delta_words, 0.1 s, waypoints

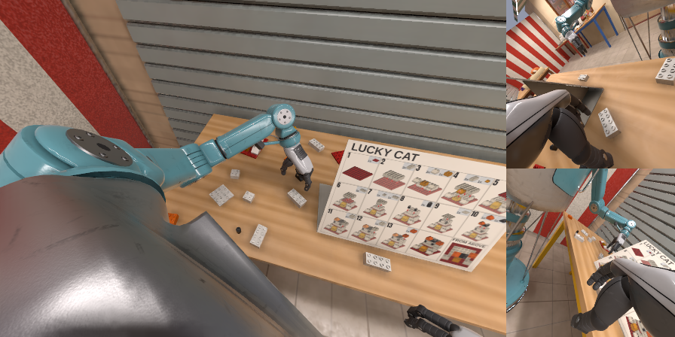R 355 507 -45, -10 98 14, -57 -17 81, 60, tips 15 10 125, 21 84 126, 4 85 125. L 140 512 350, 0 100 0, -73 0 69, 53, tips 15 0 124, 15 -93 125, 7 -43 74. Base. Head 45 52. Camera 587, 0 79 61, 100 0 0

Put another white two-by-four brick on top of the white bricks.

R up 1t500500500i500501500m500500500 L right 12 down 9 near 28 cw 7 open 1t500500500i500500500m500500500 B500500500 E498500
